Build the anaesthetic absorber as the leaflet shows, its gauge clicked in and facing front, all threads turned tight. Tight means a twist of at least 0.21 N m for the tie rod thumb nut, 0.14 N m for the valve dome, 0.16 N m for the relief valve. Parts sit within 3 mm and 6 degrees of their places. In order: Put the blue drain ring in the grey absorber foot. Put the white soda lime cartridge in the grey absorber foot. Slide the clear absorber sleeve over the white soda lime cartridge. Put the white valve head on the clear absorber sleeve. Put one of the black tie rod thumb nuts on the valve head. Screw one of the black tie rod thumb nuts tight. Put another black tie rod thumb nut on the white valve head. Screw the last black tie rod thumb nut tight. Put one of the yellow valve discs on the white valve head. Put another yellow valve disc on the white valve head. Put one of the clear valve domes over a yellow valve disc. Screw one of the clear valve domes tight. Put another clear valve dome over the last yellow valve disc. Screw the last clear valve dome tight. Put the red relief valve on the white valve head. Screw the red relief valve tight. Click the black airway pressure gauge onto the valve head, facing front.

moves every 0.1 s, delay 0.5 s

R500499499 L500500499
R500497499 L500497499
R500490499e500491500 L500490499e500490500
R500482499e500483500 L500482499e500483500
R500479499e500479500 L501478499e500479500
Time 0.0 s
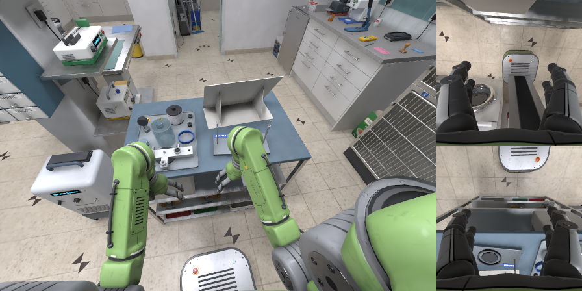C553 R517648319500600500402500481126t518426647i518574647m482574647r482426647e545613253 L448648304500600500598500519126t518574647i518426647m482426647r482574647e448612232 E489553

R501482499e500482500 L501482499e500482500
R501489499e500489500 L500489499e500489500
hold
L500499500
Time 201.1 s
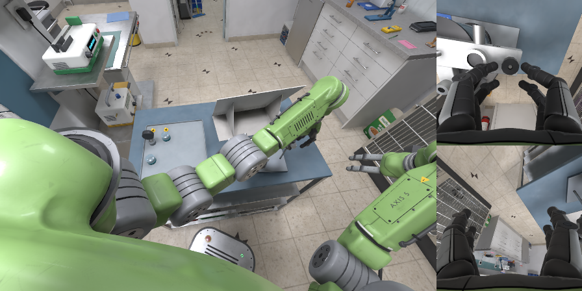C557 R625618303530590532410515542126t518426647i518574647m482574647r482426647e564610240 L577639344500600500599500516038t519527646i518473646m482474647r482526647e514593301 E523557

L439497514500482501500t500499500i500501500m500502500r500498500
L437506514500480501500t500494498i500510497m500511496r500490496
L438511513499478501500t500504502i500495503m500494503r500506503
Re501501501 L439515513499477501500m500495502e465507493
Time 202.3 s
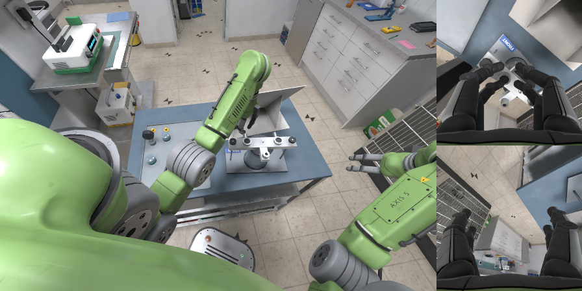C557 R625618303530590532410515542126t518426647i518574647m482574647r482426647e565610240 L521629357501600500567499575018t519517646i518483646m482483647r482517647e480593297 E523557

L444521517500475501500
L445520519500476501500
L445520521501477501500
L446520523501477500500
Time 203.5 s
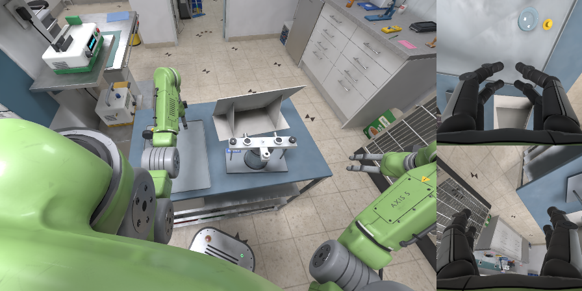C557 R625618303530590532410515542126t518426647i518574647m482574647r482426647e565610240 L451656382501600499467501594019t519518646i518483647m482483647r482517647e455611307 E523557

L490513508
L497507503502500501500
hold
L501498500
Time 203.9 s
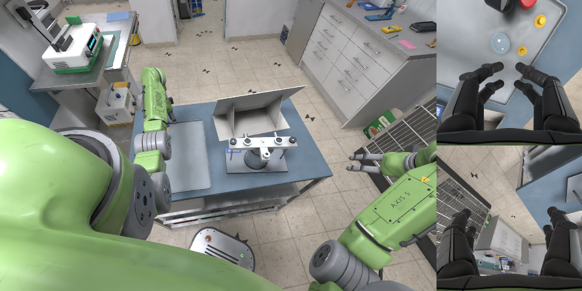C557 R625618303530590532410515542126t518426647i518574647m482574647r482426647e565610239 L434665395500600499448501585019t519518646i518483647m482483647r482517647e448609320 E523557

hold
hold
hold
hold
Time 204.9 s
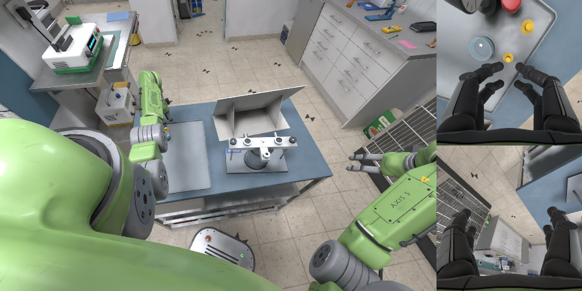C557 R625618303530590532410515542126t518426647i518574647m482574647r482426647e565610239 L428671400500600500444500583019t519518646i518483647m482483647r482517647e445608324 E523557

L501505499500498500500
L501504498
L501504498500499500500
L501504499500498500500
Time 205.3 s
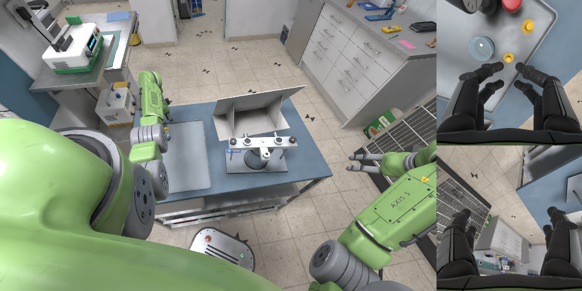C557 R625618303530590532410515542126t518426647i518574647m482574647r482426647e565610240 L428672400500600500444500583019t519518646i518483647m482483647r482517647e445608324 E523557

L501505499
L500505499500499500500
L500505498500499500500
L500504499
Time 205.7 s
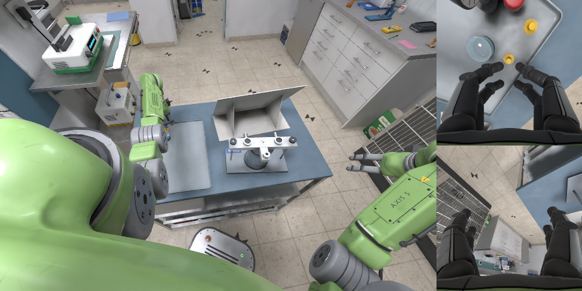C557 R625618303530590532410515542126t518426647i518574647m482574647r482426647e565610239 L428674400500600500442500581019t519518646i518483647m482483647r482517647e445609324 E523557

L500505498501499500500
L501505499
L500505498500499500500
L500504499
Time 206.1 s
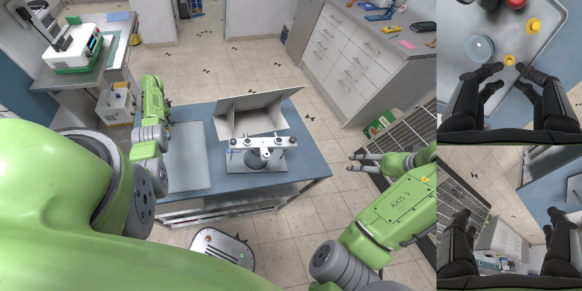C557 R625618303530590532410515542126t518426647i518574647m482574647r482426647e565610239 L429677400500600499440501580019t519518646i518483647m482483647r482517647e445609325 E523557

L500504499
hold
hold
Li500501500m500501500r500499500
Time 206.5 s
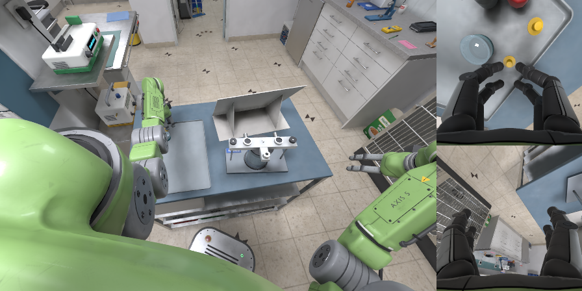C557 R625618303530590532410515542126t518426647i518574647m482574647r482426647e565610239 L429679400500600500439500579019t519518646i518483647m482483647r482517647e445610324 E523557

Lt500496500i500505500m500505500r500495500
hold
Lt500496500i500505500m500505500r500495500
Lt499500500i500501499m500502499r500498499
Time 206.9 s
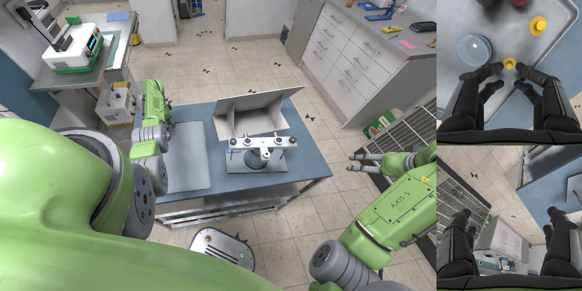C557 R625618303530590532410515542126t518426647i518574647m482574647r482426647e565610239 L428681400500600499439501579019t519518646i518483647m482483647r482517647e445610325 E523557

Lt500496499i500506498m500507498r500493498
Lt500493497i500511495m500511495r500489495
Lt500491497i500513495m500513495r500487495
Lt500493497i500510496m500508497r500492497
Lt500498500i500503500m500503499r500497499
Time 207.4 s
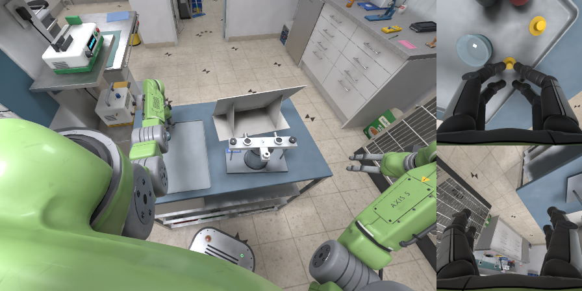C557 R625618303530590532410515542126t518426647i518574647m482574647r482426647e565610239 L428681400500600500439501579011t519514646i518487647m482487647r482513647e445610325 E523557

Lt500499500i500504499m500504498r500496498
Lt500498499i500505498m500506497r500494497
hold
Lt500497499i500506497m500507497r500493497
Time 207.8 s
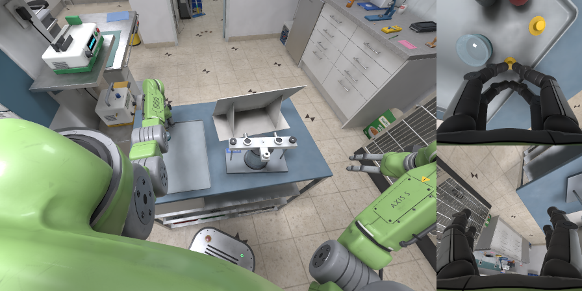C557 R625618303530590532410515542126t518426647i518574647m482574647r482426647e565610239 L428681400500600500439500579001t518510645i518493644m482494644r482506644e445610325 E523557

L500497498501498500500t500499500i500504498m500505498r500495498
L499492498502495500500t500504501i500496500m500497500r500503500
L498489499503490499500t500508502i500489502m500490502r500510502
L498489499505485498500t500509502i500487503m500489502r500511502
L498491499506481497500m500491502
L499492498506481496500
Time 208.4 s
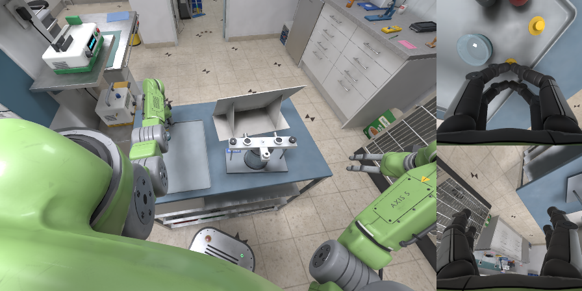C557 R625618303530590532410515542126t518426647i518574647m482574647r482426647e565610240 L428680400500600500439500579000t518508644i518494644m482494644r482506644e445610325 E523557

L499493499505482496500
L498494499505484497500
L498494500505486497500
L499495499504488497500
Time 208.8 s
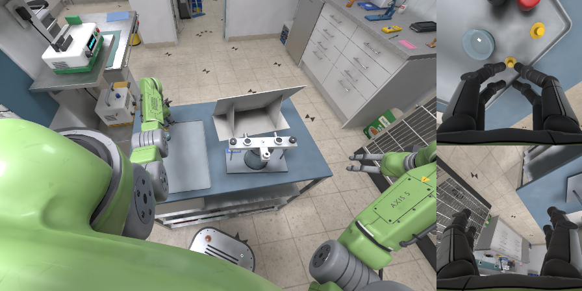C557 R625618303530590532410515542126t518426647i518574647m482574647r482426647e565610239 L428677400501600506426497567016t518516646i518485646m482485646r482515646e445612322 E523557

L499495499503490497500
L499495499502492497500
L499496499502494498500
L499498499501496499500
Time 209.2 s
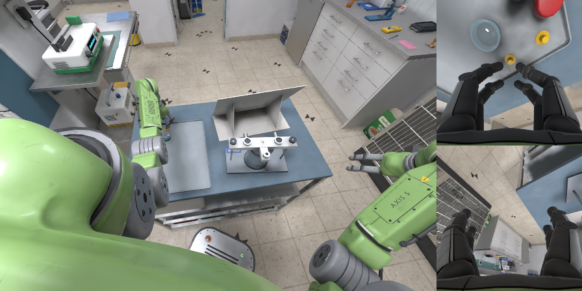C557 R625618303530590532410515542126t518426647i518574647m482574647r482426647e565610240 L427674401504599514411497546020t518518647i518482647m482482647r482517646e444616318 E523557

L500498499501497500500
L500497499501498500500
L500498499501498499500
L499498499501498499500
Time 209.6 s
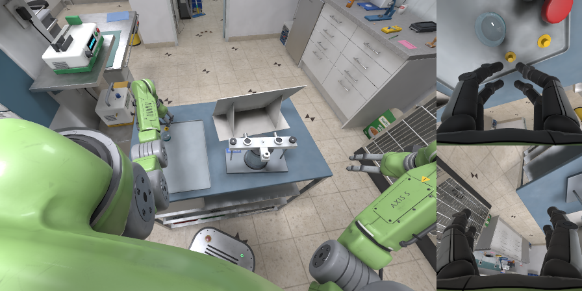C557 R625618303530590532410515542126t518426647i518574647m482574647r482426647e565610240 L427672401506598519406499534020t518518647i518482647m482482647r482517646e444618315 E523557

hold
L500498499500499500500
hold
hold
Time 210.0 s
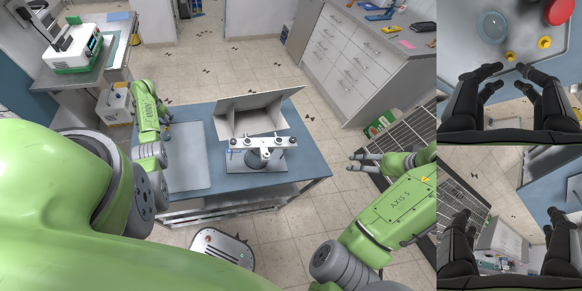C557 R625618303530590532410515542126t518426647i518574647m482574647r482426647e565610240 L426672401506598520404499530020t518518647i518482647m482482647r482517646e444619314 E523557

hold
hold
hold
L502499498
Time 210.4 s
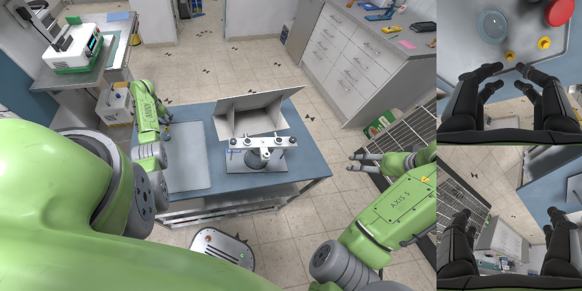C557 R625618303530590532410515542126t518426647i518574647m482574647r482426647e565610240 L426672401506598521404500528020t518518647i518482647m482482647r482517646e444619314 E523557

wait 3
L501506502
L501513504
L500516503500501500500
L500514500
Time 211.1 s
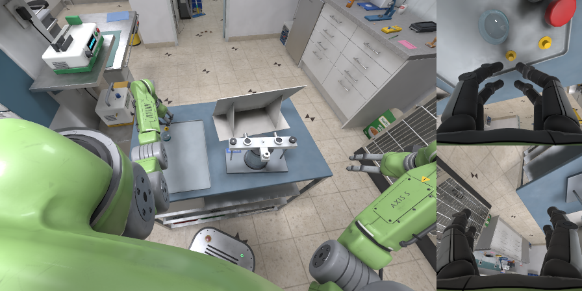C557 R625618303530590532410515542126t518426647i518574647m482574647r482426647e565610240 L427672401506598521404500528020t518518647i518482647m482482647r482517646e444619314 E523557

L500511499
L500509498
L500507498
L500504498
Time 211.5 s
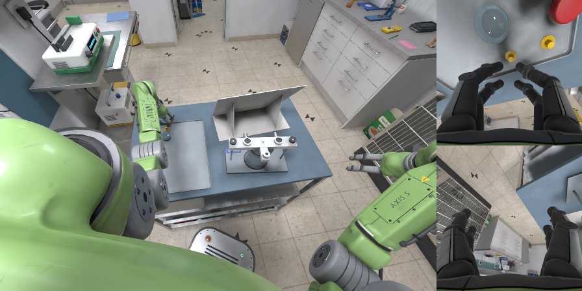C557 R625618303530590532410515542126t518426647i518574647m482574647r482426647e565610240 L427675402506598521404500528020t518518647i518482647m482482647r482517646e444619315 E523557

L500502499
hold
L501499499
Lt500497500i500503500m500503500r500498500
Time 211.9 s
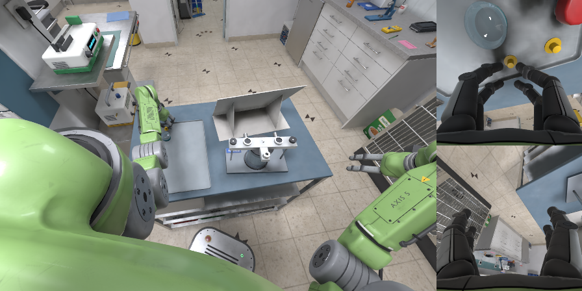C557 R625618303530590532410515542126t518426647i518574647m482574647r482426647e565610239 L427680402506598520404500528020t518518647i518482647m482482647r482517646e444620315 E523557

Lt500495500i500505500m500505500r500495500
Lt500495500i500505500m500505500
Lt500496500i500505500m500505500r500495500
Lt500497498i500505498m500505498r500496498
Lt500493497i500510496m500510496r500491496
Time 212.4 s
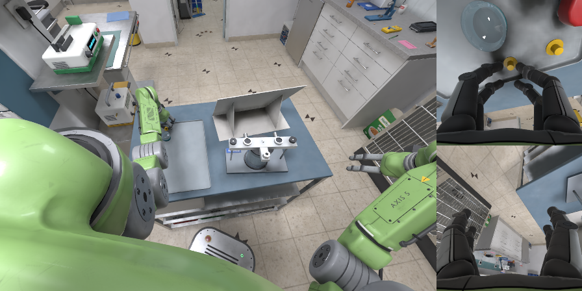C557 R625618303530590532410515542126t518426647i518574647m482574647r482426647e565610239 L427682402506598521404500528020t518518647i518482647m482482647r482517646e444620315 E523557

Lt500491496i500513494m500512494r500488495
Li500512495
Lm500507497
hold
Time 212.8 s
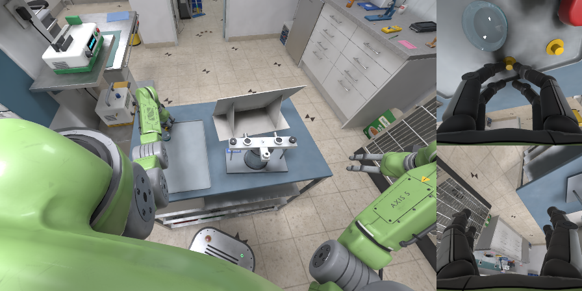C557 R625618303530590532410515542126t518426647i518574647m482574647r482426647e565610240 L427681402506598521404500528011t518513647i518486647m482487647r482513647e444620315 E523557

hold
L502487498
L505475496
L513463492
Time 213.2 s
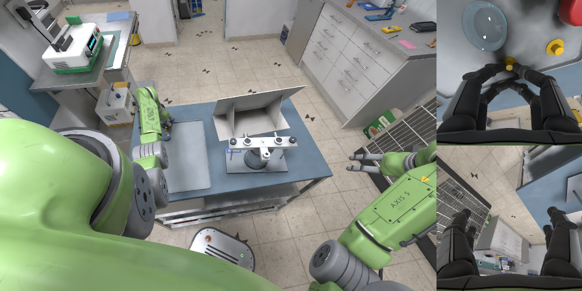C557 R625618303530590532410515542126t518426647i518574647m482574647r482426647e565610240 L427681402506598521404500528007t518511646i518488646m482494644r482506644e444620315 E523557

L522457487
L533457481
L541462476
L547469474
L550473473
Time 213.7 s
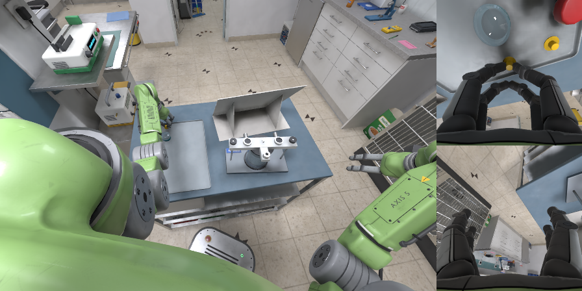C557 R625618303530590532410515542126t518426647i518574647m482574647r482426647e565610239 L428675401506598521404500528007t518511646i518488646m482494644r482506644e444620314 E523557

L552478471
L552481471
L553482472
L554482473
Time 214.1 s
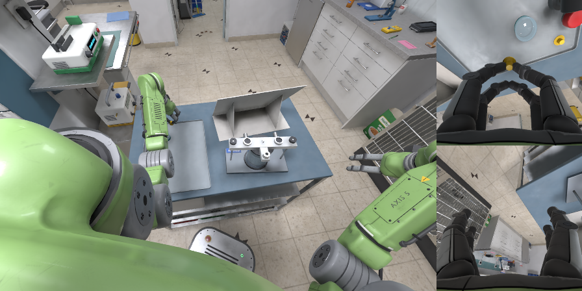C557 R625618303530590532410515542126t518426647i518574647m482574647r482426647e565610240 L442658394506598521404499528007t518511646i518488646m482494644r482506644e450621309 E523557

L555483473
L555484475
L556483477
L556483478
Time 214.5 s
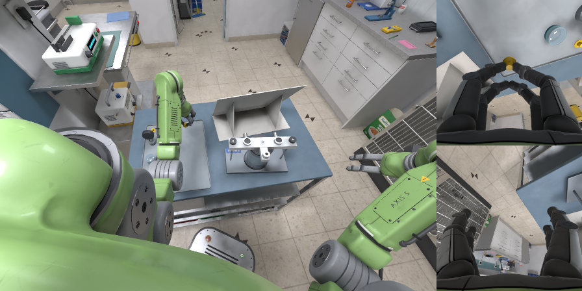C557 R625618303530590532410515542126t518426647i518574647m482574647r482426647e565610240 L463650382506598521404499528007t518511646i518488646m482494644r482506644e458622300 E523557

L556483479
L556483481
L557483483
L557483484
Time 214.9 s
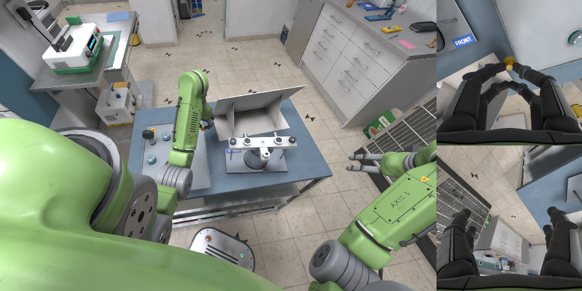C557 R625618303530590532410515542126t518426647i518574647m482574647r482426647e565610240 L486643372506598521404499528007t518511646i518488646m482494644r482506644e465621295 E523557

L557483486
L557483487
L558485487
L557488487
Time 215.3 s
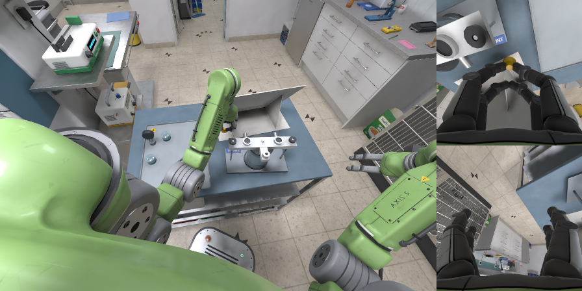C557 R625618303530590532410515542126t518426647i518574647m482574647r482426647e565610240 L510636364505598521404499528007t518511646i518488646m482494644r482506644e474616293 E523557

L554492488
L550497489
L540505491
L528512493
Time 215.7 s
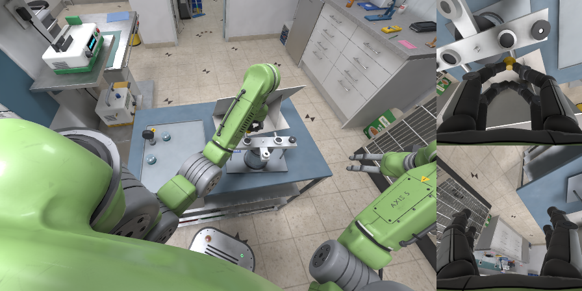C557 R625618303530590532410515542126t518426647i518574647m482574647r482426647e565610240 L534629358505598520404499528007t518511646i518488646m482494644r482506644e486610296 E523557

L515515496
L505513498
L499508499
L498502500500500499500
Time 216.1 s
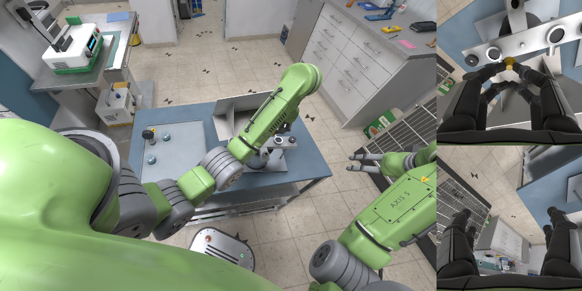C557 R625618303530590532410515542126t518426647i518574647m482574647r482426647e564610240 L557627354505598520404499528007t518511646i518488646m482494644r482506644e501605298 E523557

hold
hold
hold
hold
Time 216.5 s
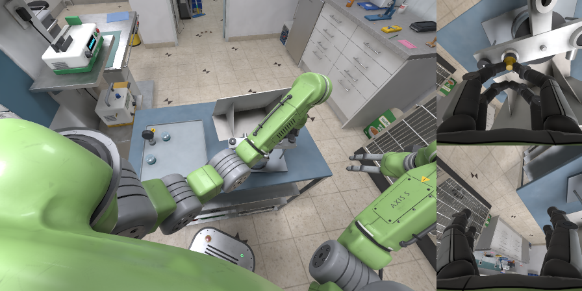C557 R625618303530590532410515542126t518426647i518574647m482574647r482426647e564610240 L563633352506598520404500528007t518511646i518488646m482494644r482506644e506608299 E523557

L497499500
hold
L497500500
hold
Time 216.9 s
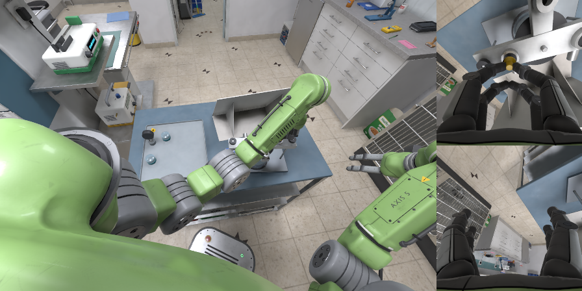C557 R625618303530590532410515542126t518426647i518574647m482574647r482426647e564610240 L563633352506598520404500528007t518511646i518488646m482494644r482506644e506609299 E523557

hold
hold
hold
hold
hold
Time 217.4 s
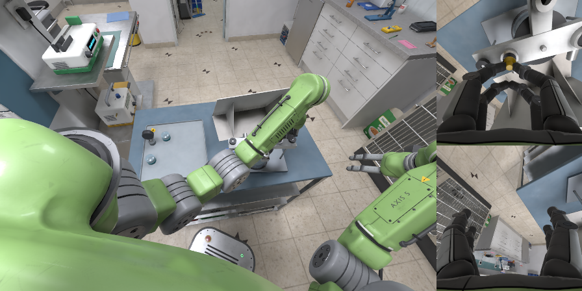C557 R625618303530590532410515542126t518426647i518574647m482574647r482426647e564610240 L563633353506598520404500528007t518511646i518488646m482494644r482506644e505609299 E523557

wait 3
L499501499
L499503499501500500500
L498503499
L498503499501500500500e498501498
L498504499501500500500e499501498
L499504499e500502498
L499503499e500503499
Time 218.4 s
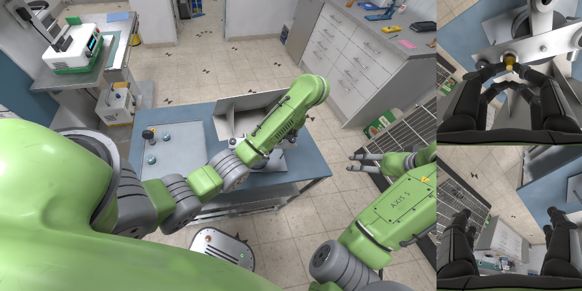C557 R625618303530590532410515542126t518426647i518574647m482574647r482426647e564610240 L563634353506598520404500528007t518511646i518488646m482494644r482506644e505609299 E523557

L499501499
L498501499
L498501499
hold
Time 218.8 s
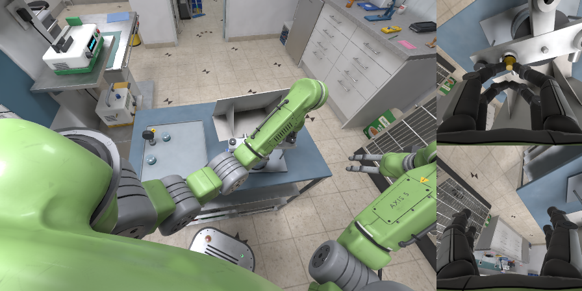C557 R625619303530590532410515542126t518426647i518574647m482574647r482426647e564610240 L563636353506597522404500528007t518511646i518488646m482494644r482506644e505611298 E523557

hold
hold
L499500500
hold
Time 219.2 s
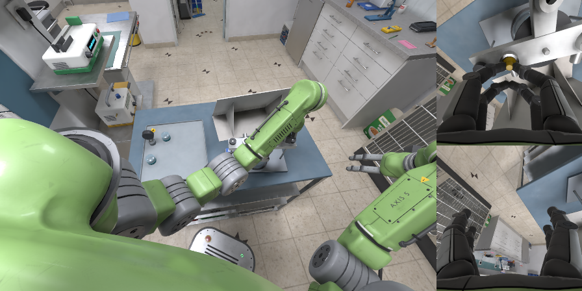C557 R625618303530590532410515542126t518426647i518574647m482574647r482426647e564610240 L563637352506597522404500528007t518511646i518488646m482494644r482506644e504611297 E523557

hold
hold
Lt500496499i500507498m500504499r500497499
Lt500499500i500501500m500501500r500499500
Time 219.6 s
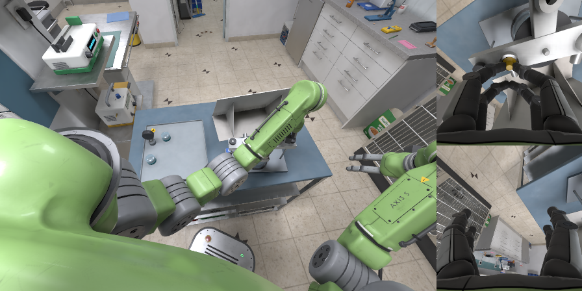C557 R625618303530590532410515542126t518426647i518574647m482574647r482426647e564610240 L563637352506597522404500528007t518511646i518488646m482494644r482506644e504612297 E523557

Lt500501500i500499500m500499500r500501500
Lt500501500i500498500m500498500r500502500
Lt500502499i500498499m500498499
Lt500503500i500498500m500497500r500503500
Lt500503500i500497500m500497500r500503500
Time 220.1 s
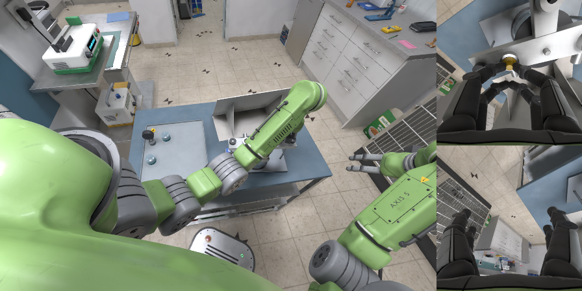C557 R625618303530590532410515542126t518426647i518574647m482574647r482426647e564610240 L563637353506597522404500528008t518512646i518488646m482494644r482506644e504612297 E523557

Lt500503500m500494501r500506501
Lt500502500m500493501r500507501
Lm500494502r500506502
Li500499500
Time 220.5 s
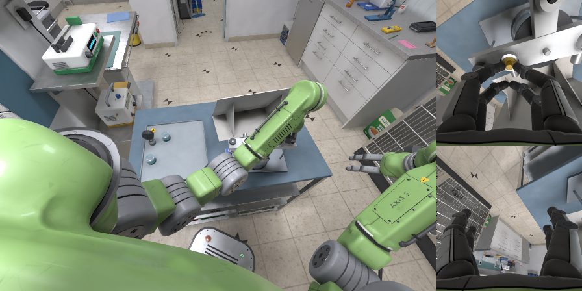C557 R625618303530590532410515542126t518426647i518574647m482574647r482426647e564610240 L563637353506597522404500528012t518514646i518486646m482492644r482508644e504612297 E523557

Lm500498501r500502501
hold
hold
L494488500
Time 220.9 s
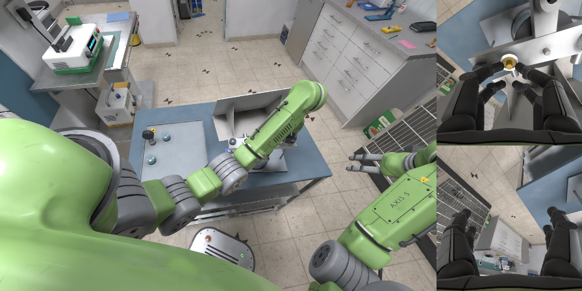C557 R625618303530590532410515542126t518426647i518574647m482574647r482426647e564610240 L563637353506597522404500528018t518517646i518483646m482485645r482515645e505612297 E523557

L487478503
L472477508
L457483512r500501500
L445491515m500499500
L440499517
L438505518t500501500
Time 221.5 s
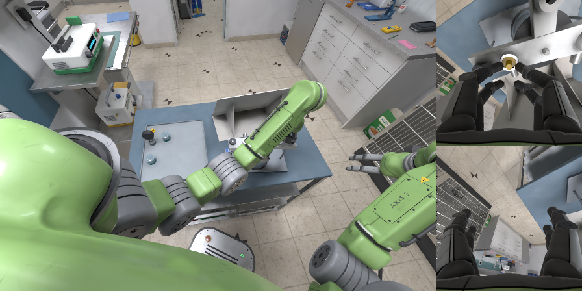C557 R625618303530590532410515542126t518426647i518574647m482574647r482426647e564610240 L562636353506597522404500528019t518517646i518482646m482483646r482517646e504611298 E523557

L438509518
L439512518
L440513517
L441514517
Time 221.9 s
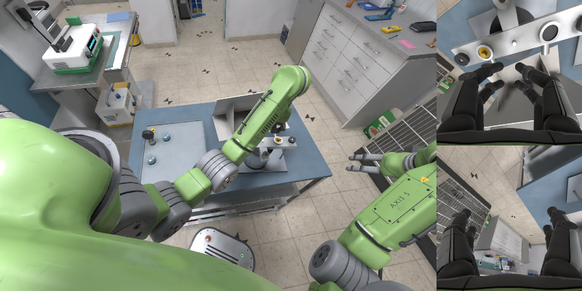C557 R625618303530590532410515542126t518426647i518574647m482574647r482426647e564610240 L547628357507597522404500528019t518517646i518482646m482483646r482518646e495609298 E523557

L441515517
L441517517
L441517517
L442517517
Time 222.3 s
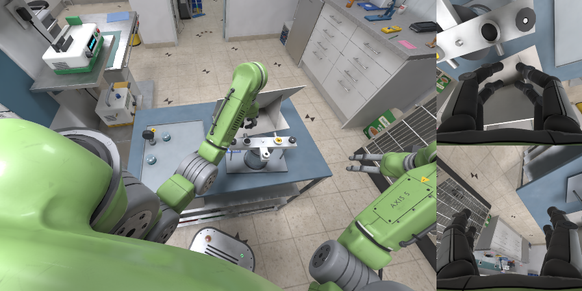C557 R625618303530590532410515542126t518426647i518574647m482574647r482426647e565610240 L522632365507597522404500528020t518518646i518482646m482482646r482518646e482613298 E523557

L442518516500500501500
L442518516
L442518516
L442518517500500500500
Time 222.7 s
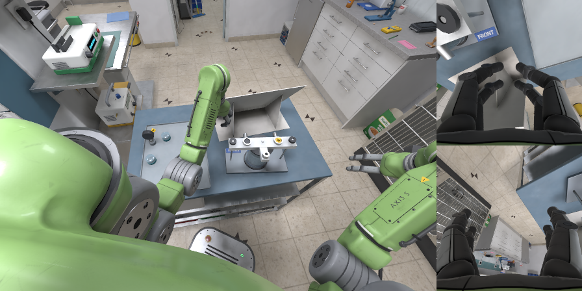C557 R625618303530590532410515542126t518426647i518574647m482574647r482426647e565610240 L497638373507597522404500528020t518518646i518482646m482482646r482518646e471618298 E523557

L442519517
L442519516
L443519516
L443519516
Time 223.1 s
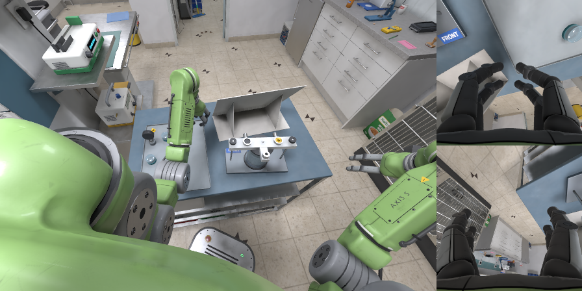C557 R625618303530590532410515542126t518426647i518574647m482574647r482426647e565610240 L473646380507598521404500529020t518518646i518482646m482482646r482518646e462622300 E523557

L444519516
L445519516
L449519515
L457518512
